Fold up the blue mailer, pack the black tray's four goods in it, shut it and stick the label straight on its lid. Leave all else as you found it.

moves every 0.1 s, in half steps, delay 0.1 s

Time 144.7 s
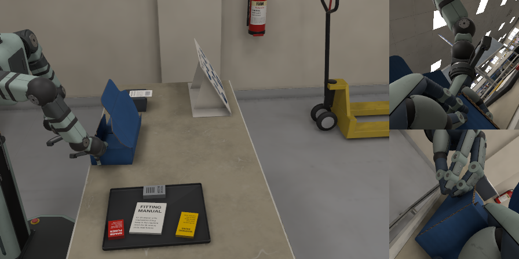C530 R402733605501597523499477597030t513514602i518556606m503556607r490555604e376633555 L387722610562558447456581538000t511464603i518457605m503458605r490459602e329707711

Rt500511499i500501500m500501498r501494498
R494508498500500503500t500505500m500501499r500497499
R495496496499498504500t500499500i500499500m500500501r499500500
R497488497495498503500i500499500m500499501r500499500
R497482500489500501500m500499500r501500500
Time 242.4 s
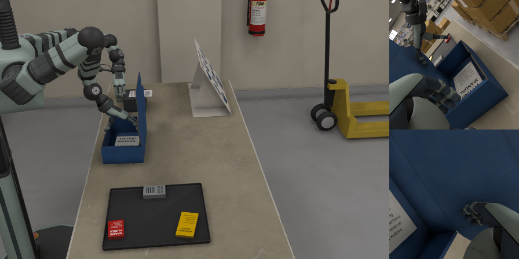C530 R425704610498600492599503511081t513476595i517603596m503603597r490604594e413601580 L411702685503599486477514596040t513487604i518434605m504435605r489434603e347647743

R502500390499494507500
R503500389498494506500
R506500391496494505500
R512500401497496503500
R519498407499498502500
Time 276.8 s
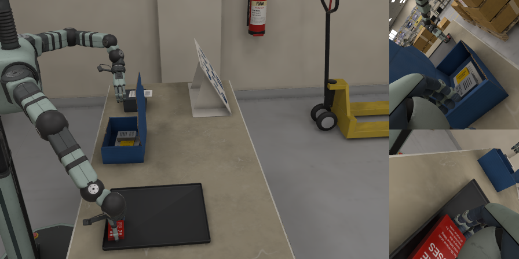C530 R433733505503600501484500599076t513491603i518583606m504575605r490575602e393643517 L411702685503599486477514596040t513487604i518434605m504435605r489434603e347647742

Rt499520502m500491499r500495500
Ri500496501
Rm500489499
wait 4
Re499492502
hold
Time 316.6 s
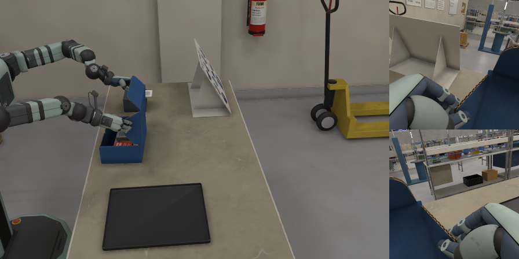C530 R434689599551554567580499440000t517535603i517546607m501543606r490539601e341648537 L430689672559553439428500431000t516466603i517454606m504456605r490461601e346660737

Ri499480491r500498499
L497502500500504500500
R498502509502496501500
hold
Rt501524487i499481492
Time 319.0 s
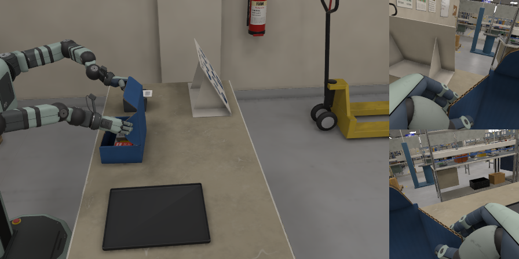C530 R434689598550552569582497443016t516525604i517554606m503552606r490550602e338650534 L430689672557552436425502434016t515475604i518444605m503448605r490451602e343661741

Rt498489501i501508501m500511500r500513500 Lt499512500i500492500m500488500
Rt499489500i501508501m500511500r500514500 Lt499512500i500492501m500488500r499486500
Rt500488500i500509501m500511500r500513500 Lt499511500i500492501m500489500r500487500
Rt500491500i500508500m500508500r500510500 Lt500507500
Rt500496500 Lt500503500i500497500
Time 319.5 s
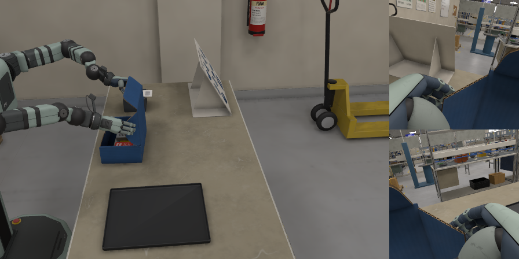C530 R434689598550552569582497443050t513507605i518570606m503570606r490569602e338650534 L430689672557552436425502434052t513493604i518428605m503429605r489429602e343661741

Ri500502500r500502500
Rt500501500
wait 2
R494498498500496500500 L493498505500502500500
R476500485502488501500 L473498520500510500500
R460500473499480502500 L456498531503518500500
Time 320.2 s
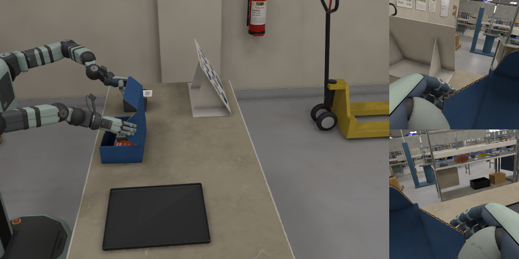C530 R433690598549552570583497444058t513504605i518575606m503574606r490575602e338650533 L430689672556552436424502435058t512496604i518425605m503425605r490425602e342661742

R460494467488474493500 L455494533512524495500
R473490470479470485500 L469490529523528488500
R497490482468470479500 L493488521534532484500
R515488494459470474500 L512488510542532480500
R524486502456470472500 L523488503546530476500
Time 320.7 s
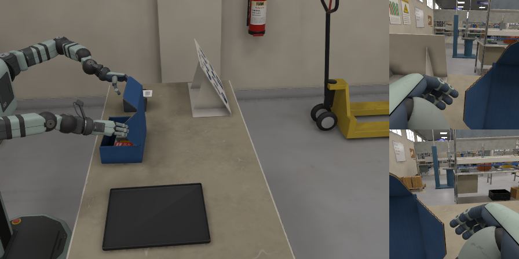C530 R426688590537560571592482466058t513504605i518575606m503574606r490575602e328653526 L421688680545560434412517455058t512496604i518425605m503425605r490425602e331661753

R523484503457472470500 L523486501546530476500
R520484504457472470500 L521484499546528476500e510496490
R519484505456472469500 L521482499547528474500
R522484505456472469500 L521488499546530476500
R523486506457472470500 L524486499546530476500
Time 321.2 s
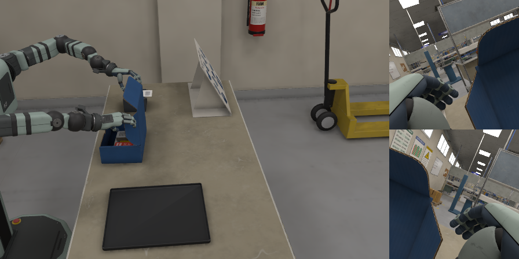C530 R433685590539575553587451506058t513504605i518575606m503574606r490575602e332650529 L428685680545576453413549495058t512496604i518425605m503425605r490425602e333658751

R522486505457472470500 L524486499546528476500
R517488504460474473500 L518488500542526477500
R509492502477484484500 L508492499524516486500
R502496501
hold
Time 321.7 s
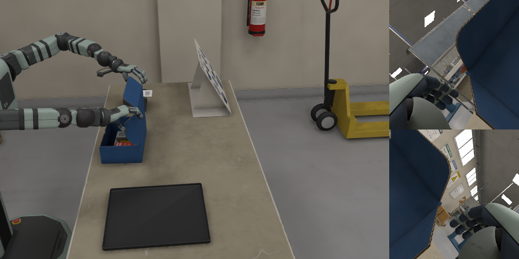C530 R439683591548581535568441544058t513504605i518575606m503574606r490575602e337646534 L434682681551581471427559535058t512496604i518425605m503425605r490425602e336654748

hold
R497496516499506507500 L511498493500502510500
R495496532498508512500e519490518 L524498483499506517500
R495496540499506507500 L520496470500504513500
R495500540500502503500 L508498462501502506500
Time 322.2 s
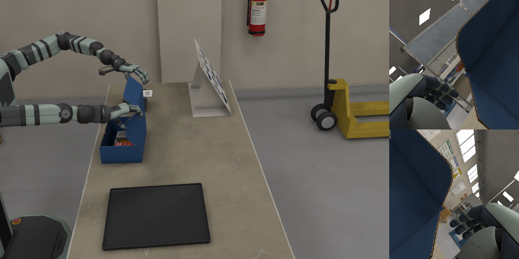C530 R439682594545583533571444542058t513504605i518575606m503574606r490575602e338645535 L437682679545584470424554537058t512496604i518425605m503425605r490425602e339652744

R494498542 L499498457
R494498542 L497498456e522508474
R494498542500500497500 L497498456e523510472
R491500539499500494500 L496500461500500497500e516502477
R478504526500500484500 L483502470500500484500
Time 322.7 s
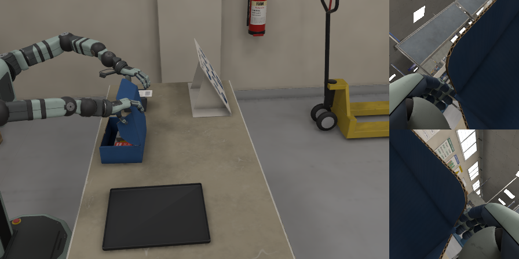C530 R438682605545583533572444541059t511503604i518575606m503574606r490575602e342643539 L438682667543585470423552538059t511497604i518425605m503425605r490425602e344652737

R463510511502500473500t504502500 L464504481500500472500t503498501
R455514504503500468500t505503500 L455510492501500467500t505497501
R456514503502498466500t506503500 L454514493501502464500t505496501
R459518503501498467500 L455518494501502464500t506495501
R459520503501500467500t507503501 L457520496501500464500t507495501
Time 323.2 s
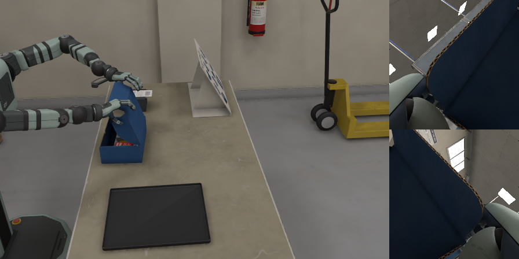C530 R430684608563570533557429542059t510503604i518575606m503574606r490575602e338650534 L431684663562573471438568539060t509498604i518425605m503425605r490425602e341657743

R460522501502500466500 L457522496499500463500
R463524501502500466500t507502501 L457526496499500463500t508496500e497568503
R465528502502500466500 L460528495499500463500
R466528503502500466500t506502500 L464530496499502463500t508497500
R469530500502500466500 L464532496501502462500
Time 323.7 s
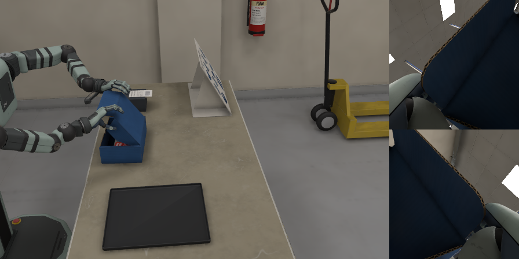C530 R421690608582547533532415542058t512504605i518575606m503574606r490575602e338662532 L421689662582549472463584540057t511495604i518425605m503425605r490425602e338671746

R472530500501500467500 L467532499501500464500
R480518499501500480500 L478522498501498477500t506499500
R492506501
hold
Rt503502501 Lt504499500
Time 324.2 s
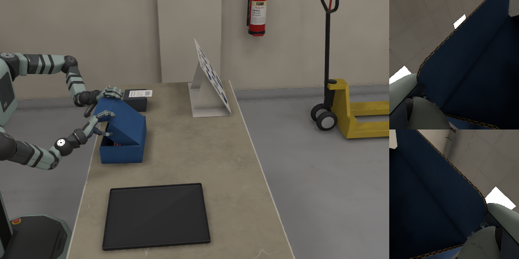C530 R416695608590529533514410542058t514504604i518575606m503574606r490575602e341672535 L415695662592529472484590541057t514495604i518425605m503425605r490425602e339683742

R497496497t502500501i500501500m501502500r500502500
R498484477t502496501i500505500m501506500r500505500 Lt503499500
R499470457t502494500i500506500m500506500r500506500
R496460455501504508500 Lt502500501
R494456464500506518500t498498500
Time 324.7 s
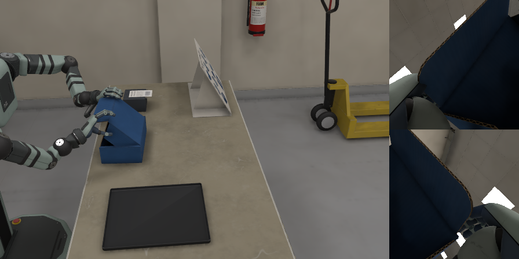C530 R416692604590529533514410542067t516500605i518579606m504579606r489579602e338669531 L415695662592529472484590541057t515495604i518425605m503425605r490425602e339683742

R492458481501508527500t497499500
R492462494500510534500e455468476 Lt501499500
R492464501499510536500
R490466502500510534500 L497500500
R491466505500510534500 Lt501499500
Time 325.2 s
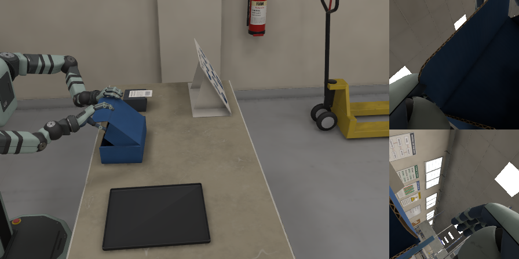C530 R414682599582551527540417538070t513498605i518581606m503580606r489581602e325659523 L415695662592529472484590541058t514496605i518425605m503425605r490425602e339683742

R492466504499510536500
R492468506499510536500
R494470511499512536500
R495472519499512536500
R496474533498512534500 Lt502499500
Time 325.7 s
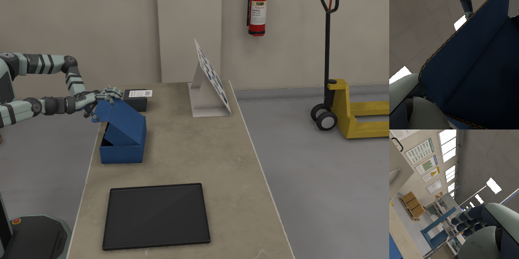C530 R412674601563575521568434532070t513498605i518581606m503580606r489581602e324645525 L415695662592529472484590541058t513496605i518425605m503425605r490425602e339683742

R497482560495512532500
R498488584493512531500
R500492598491512529500
R501494599491510526500e551440627
R501496599492508525500e542460625
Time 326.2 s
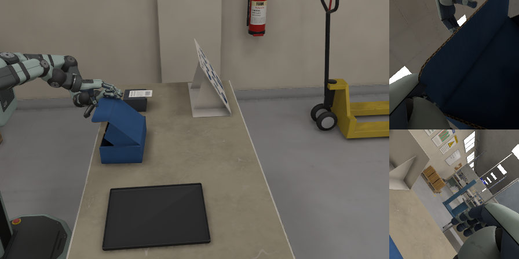C530 R411669619540591512587458526070t513498605i518581606m503580606r489581602e336621549 L415695662592529472484590541058t512496605i518425605m503425605r490425602e339683742

R500498591492508522500e531472619
R498496556494504513500
R496498517
Lt502499499
R498498493
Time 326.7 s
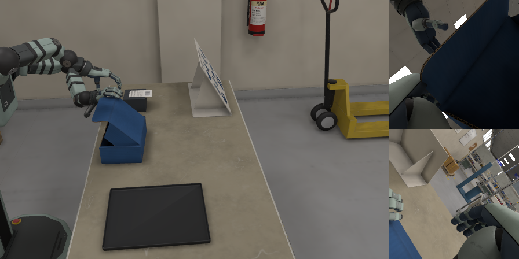C530 R412669638525597505594475524070t513498605i518581606m503580606r490581602e342614573 L415695663592529472484590541058t512496605i518425605m503425605r490425602e339683742

hold
Lt503499500
R498504499
R495522496 Lt503500501
R494544495
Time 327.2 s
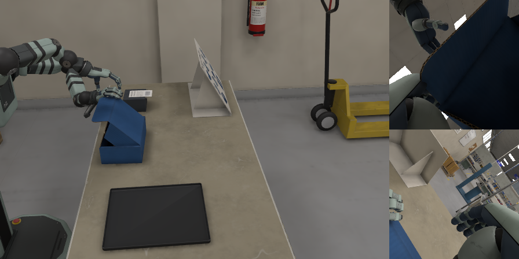C530 R412669638525597506594474524070t513498605i518581606m503580606r490581602e343614573 L415695662592529472484590541058t513496604i518425605m503425605r490425602e339683742

R494552495
R494554495
R495550496503500497500
R498546496505500491500
R501540496504498485500
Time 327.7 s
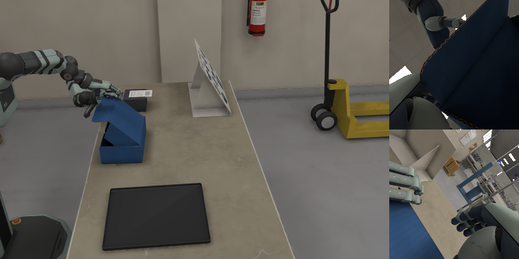C530 R411681637526597506594474524070t513498605i518581606m503580606r490581602e346618572 L415695662592529472484590541058t513496604i518425605m503425605r490425602e339683742

R501534496504498483500
R500522497503500487500t499501500
Rt498501499
Rt498502499
R500502497 Lt501497500
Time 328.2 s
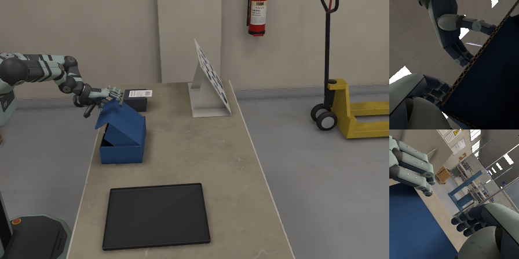C530 R411689637536593509590463523071t513497605i518581606m503580606r489581602e349622571 L415695662592529472484590541060t513498604i518425605m503425605r490425602e339683742

L500496500t500497500i500502500m500502500r500502500
Rt499502500 L498484519t500494500i500504500m500504500r500504500
L497474539500502500500t500492500i500505500m500502500
L495478547504512508500t501482499i500510500m500505500
L493490543509524518500t501473496i499516499m500509499
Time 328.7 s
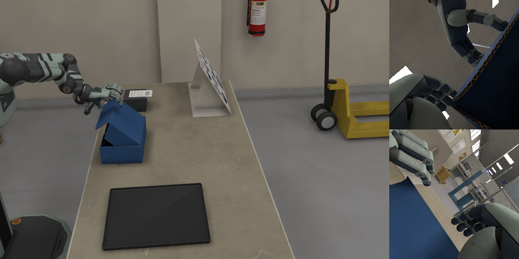C530 R412690637536593509590463523070t513498604i518581606m503580606r490581602e349622571 L415692666591529471484590541052t513493604i518429605m503428605r490428602e336680746

L493510531512532526500t499504500i500498500m500501500
Rt498501501 L496524517514538530500
L497530510516542531500
L496530507516544531500m500498500
L496528507516542531500
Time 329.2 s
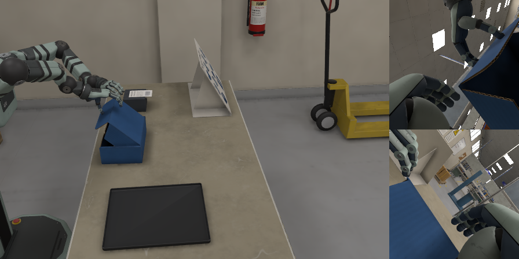C530 R411689637536593509590463523071t512498604i518581606m503580606r490581602e349622571 L413696673570552451480580557047t512490604i518430605m503430605r490429602e328667755

Rt499502500 L498530506517542532500
L498530506517542532500
L498528506516542531500
L496530505516542531500
L497528503514540530500
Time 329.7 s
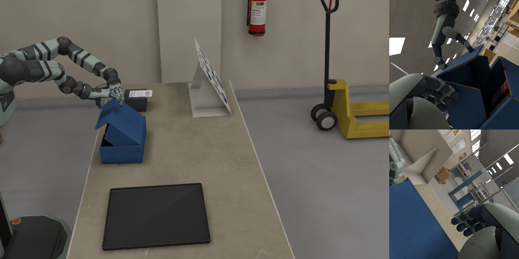C530 R411690637536593509590463523071t512498604i518581606m503580606r490581602e349622571 L411705676528576441485564575050t512492604i518430605m503429605r490429602e335661749

L497516500509526518500
hold
hold
Rt499503501
hold
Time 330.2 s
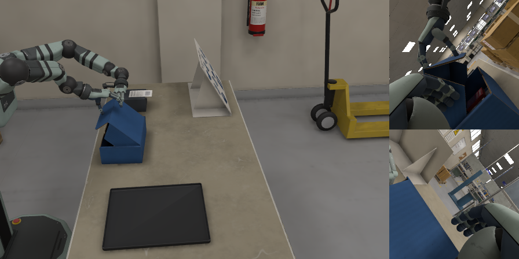C530 R412690637536593509590463523070t513498604i518581606m503580606r490581602e349622571 L410710676505582443492557582050t512492604i518430605m503429605r490429602e342662742

Rt499503500
L501500496
Rt499502500
L498498496
hold
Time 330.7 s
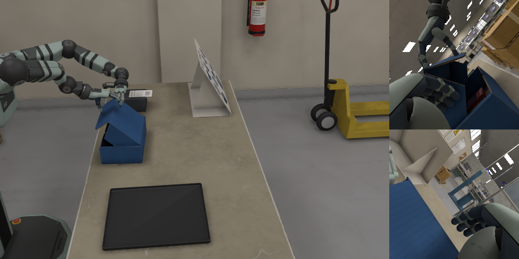C530 R411690637536593509590463523070t513498604i518581606m503580606r490581602e349622571 L410710676505582443492557581050t512492604i518430605m503429605r490429602e342662742

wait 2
L501512493
L503526487500502500500
L503530487
L501524493
L500514497
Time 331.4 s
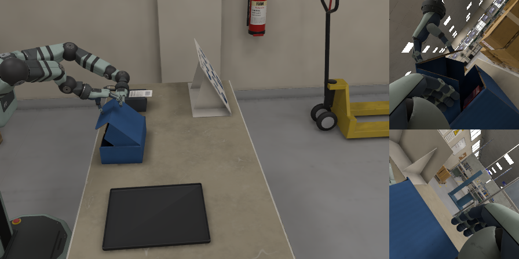C530 R412690637536593509590463523070t513498605i518581606m503580606r490581602e349622571 L411714674505582443493557582050t512492604i518430605m503430605r490429602e344665739

hold
hold
hold
L497502497m501499501
L497508497
L497512497
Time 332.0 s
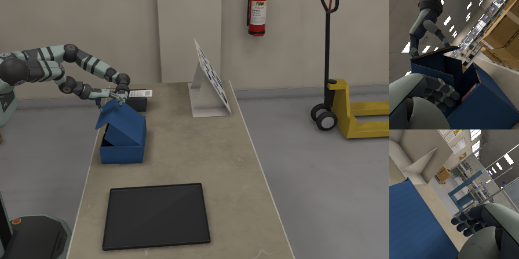C530 R411690637536593509590463523070t512498605i518581606m503580606r490581602e349622571 L411716674505582443493558581050t512492604i518430605m503430605r490429602e345667739

Rt500502500 L498512496
L500508497
L498504499
Lm499500500
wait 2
R505514497502500494500 L500506497m499501499
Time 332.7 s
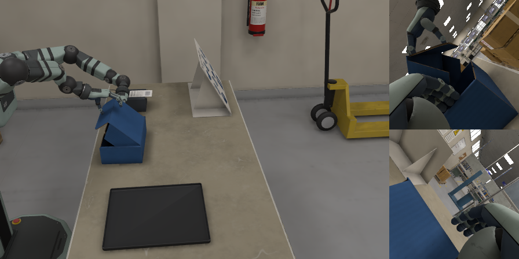C530 R411690637536593509590463523070t512498604i518581606m503580606r490581602e349622571 L411718674505582442493558581051t512492604i518429605m504428606r490429602e345668738

R514530496503500490500e519532492 L500510497
R518536497503498490500t500503500 L500512497m499502500
R519536495503498490500 L500514497
R511538496 L500514497503500503500
R504536498 L500516497i500502500m499505500
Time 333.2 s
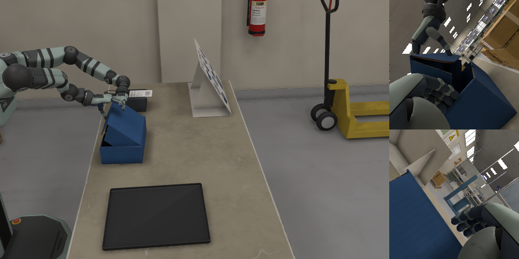C530 R415696636543590511587456523071t513497604i518581606m503580606r490581602e353628570 L411719674506581442493558581053t512492604i518428605m503426605r490429602e345669738

R503524497t499503501 Li500503500
R503510497501500498500 L498518496m500507501
Li500504500m500508501
Rt498504501 Lm500509501
R504504498500500500500 L499518494i500505500
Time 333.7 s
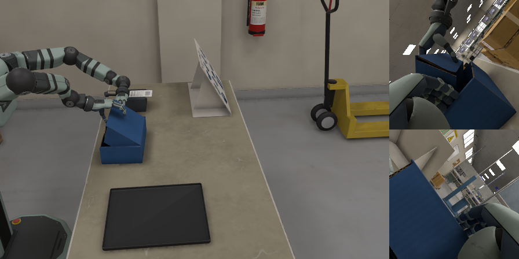C530 R415701636543589511587455523071t513497604i518581606m503580606r490581602e354631571 L411719674506581441494559581053t512492604i518427605m503425605r490429602e345670738

R504506498497500513500 L499520494m499510500
R506508499494500526500t498504501 Lm499511500
R507506501492500532500
R507506501490500534500 Li499505501m499512501
R508506499490502534500t499504500
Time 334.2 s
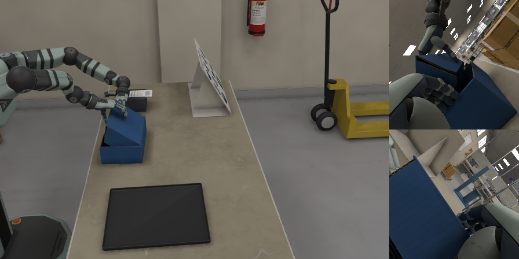C530 R415702636531595508592468524070t513498605i518581606m503580606r490581602e354630573 L411719674506580441494559580053t512492604i518428605m504426605r490429602e345670738

R506508499492502532500 Lm499513500
R498514499495500519500t500507501i500495501m500498500r500497500 Li500505500
R491524498r500495500 Lm500513499
R485532496501498496500t500507501 Lm500513499
R483534496503498490500 Lm500513499
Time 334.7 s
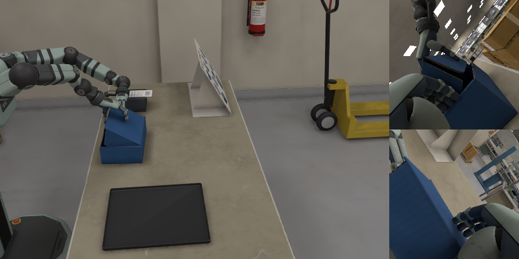C530 R414704637508600502597491525072t513497605i517582605m503581605r490578602e355629577 L411719674506580441494560580051t512492604i517430606m503427606r490429602e345670738

R488526495504500493500t499506501m501497500 Lm500514499
Rm501495500
Rt499507501m500496500 Li500504499
R498506499t499508501i500494501m500495500 L497522497
Rt500509501i500493501 Lm499514498
Rt500511501i500492501 Li500503500m499515498
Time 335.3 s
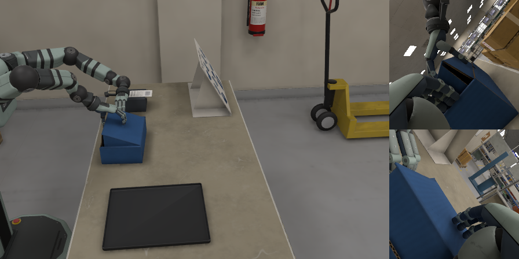C530 R412708637515599504596485524071t513498605i518582605m503582605r490576602e356631576 L411719674506580441494560580051t512492604i517430605m504428606r490429602e345670738

R497506497t500512501m500495500 L498518499
R494508492498500506500t500513501i500491501m500494500e502506494 L499502504508500506500i501502500m500515498
R487510487495500512500t500514501 L499480507509498508500
R487512484496500515500t499514500i499490501m500493500 L500458513509498505500i501500500
R486510486494500516500t499514500i499490501r500499500 L498438519i500498500m500497500
R487514487496500517500t499514500i499489501m500493501 L495426525i499497500m500489501
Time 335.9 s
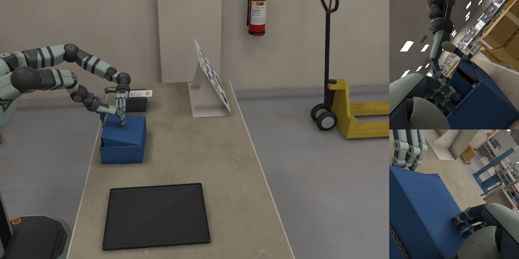C530 R411709635509600502596490525065t515503606i518580605m503581605r490576602e355631575 L412715676504583444492556582043t512492604i518432605m503442604r490429602e344665739

R494518492496500517500t498508500i500492501r500498500 L496426527502500501500m500489501
R497520495494500516500t498502499i500495500r500498500 L499454517m500493501
R498520496494500513500t498499499i500497500m500497500
R498516496m500498500r500497500 L501500498
R497506497500500503500t499492499i500502499m500502500r500504500
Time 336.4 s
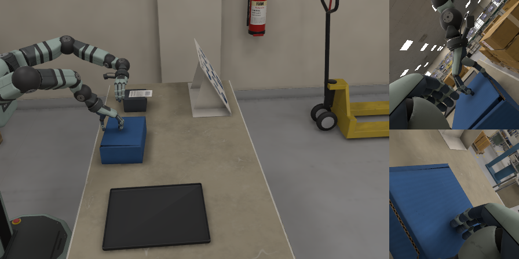C530 R409713634496600498597504525054t514509605i518575606m503576605r490574602e356632577 L411701681503583445491555583050t512492604i517430605m503430605r490429602e341657742

Rt499490499i500507499m500505500r500508500
Ri500508499m500506500
R497500497i500504500m500505500
Rm500504500r500501500
Ri500499500
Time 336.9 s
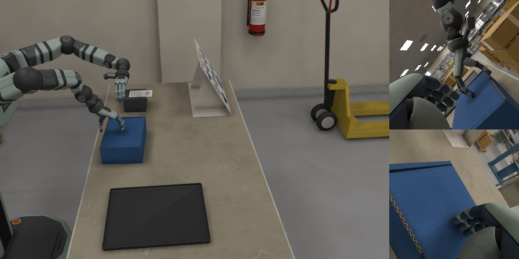C530 R409714634495600498597505525070t512498604i518582605m503580605r490581602e357632577 L411701681503583445491555583050t512492604i517430605m503430605r490429602e341657742

R498502499i500499500
R498504499 L497498497
R498506499
R498508499
R498508499
hold
R497508497
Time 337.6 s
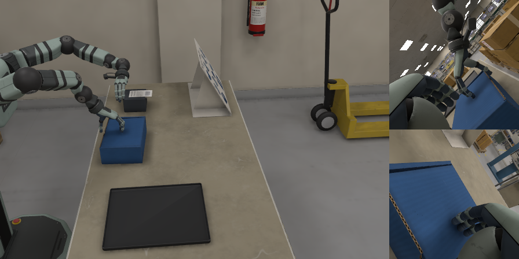C530 R409714634496600499597504525071t512498604i518581605m503581605r490581602e357632577 L411701681503583445491555583050t512492604i517430605m503430605r490429602e341657742

R497510497
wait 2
R497482497t500504500i500496500m500498501r500498500
R494456492499500502500t500507500i500493500m500493501r500494500
R484438479501502496500t500510500i500490500m500489500r500491500
R467434465504504493500t500511500i500490500m500488500r500490500
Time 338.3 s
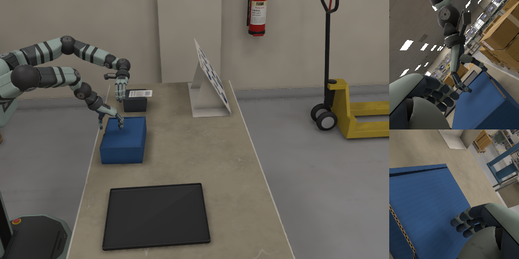C530 R409708633497600498597504525061t513503604i518576605m503577605r490577602e355630576 L412701681503583445491555583050t512492604i517430605m503430605r490429602e341657742

R459432456502506491500t500512500i500489500m500489500r500489500
R460436451502506491500t500507500i500496500
R461438453503504490500t500507500i500496500m500499500r500493500
R464444455502504491500t500499500i500499500m500499500r500499500e458482450
R476466472499504494500t500501500i500495500m500496500r500497500e477494471
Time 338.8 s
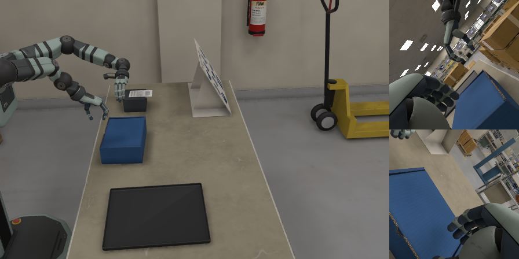C530 R399691621506600501598494520037t513516604i518565605m503565605r490564602e343620562 L411701681503583445491555583050t512492604i517430605m503430605r490429602e341657742

R489488491t500502500i500499500m500499500e495500493
R498498499500500500500t501514498i500493499m500497499e502500501
Rt500501500i500499500m500498500
Rt500501500i500499500m500499500r500499500
Rt500496501m500499501
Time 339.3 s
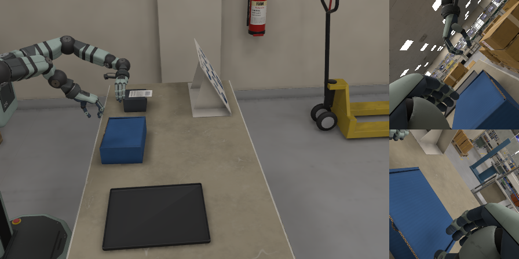C530 R397688619507600501598493519027t513521604i518560605m503561605r490562602e340618558 L412701681503583445491555583050t512492604i517430605m503430605r490429602e341657742

hold
hold
Rt500499500
Rm500500499
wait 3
R510490454501512493500i500501500r500498500 L497462500
R522482407499522486500t500508499i500497500m500499500 L495426503502496501500
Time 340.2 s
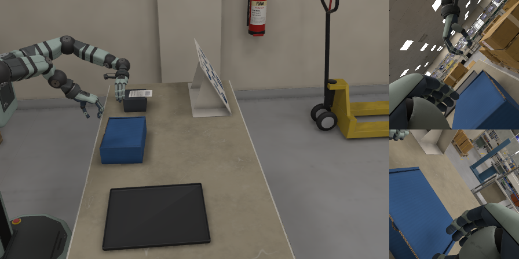C530 R397688618508600501598492518030t513518604i518560605m503560605r490561602e340618558 L411700681503583445491555583050t512492604i517430605m503430605r490429602e341657742

R523480390498526483500t500501500i500500501 L484420516505478504500
R525480391498526483500t500505499i500498500e474520447 L473436532509460508500
R525478397498526483500t500498500m500499500e475524451 L466458547511448512500
R524480398498528483500i500499500e476524457 L465478552511444512500
R527480398497528485500 L465488552513444513500
